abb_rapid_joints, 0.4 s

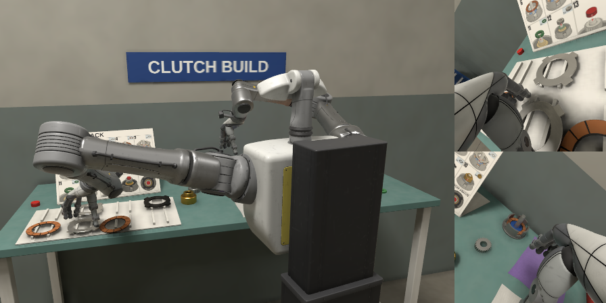R joints 101 42 -65 103 -108 94 -99, 562 16 213, 0 0 -100, 100 0 0, 104, tips 9 -10 133, 25 112 135, 7 113 135, -11 113 131. L joints 76 116 -106 130 40 -51 95, 468 589 39, 2 1 -100, -78 -63 -2, 104, tips 8 13 132, 25 -112 135, 7 -116 134, -11 -117 129. Torso joints 647. Base. Camera -757 542 564, 90 -36 -25, -37 -93 0
T_ROB_R: MoveAbsJ [100.7,41.5,-64.7,102.5,-107.8,94.2,-99.4], vmax, fine, tool0;
T_ROB_R: g_MoveTo 103.7;
T_ROB_R: Set_thumb [8.8,-9.9,133.1];
T_ROB_R: Set_index [24.9,112.2,134.9];
T_ROB_R: Set_middle [6.5,112.7,135.4];
T_ROB_R: Set_ring [-11.4,113.1,131.4];
T_ROB_L: MoveAbsJ [76.2,115.8,-106.3,130.3,40.3,-50.6,95.5], vmax, fine, tool0;
T_ROB_L: g_MoveTo 103.7;
T_ROB_L: Set_thumb [8.4,13.1,131.5];
T_ROB_L: Set_index [24.9,-112.1,134.9];
T_ROB_L: Set_middle [6.7,-116.2,133.7];
T_ROB_L: Set_ring [-11.3,-116.5,129.4];
Set_torso [647.2];
Set_base [0.0,0.0,0.0];

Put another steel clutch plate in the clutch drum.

T_ROB_L: MoveAbsJ [75.9,116.0,-106.5,131.0,38.1,-51.1,97.4], vmax, fine, tool0;
T_ROB_L: Set_thumb [8.3,15.3,130.8];
T_ROB_L: Set_index [25.2,-117.3,132.0];
T_ROB_L: Set_middle [6.6,-117.9,132.8];
T_ROB_L: Set_ring [-11.2,-117.1,129.1];
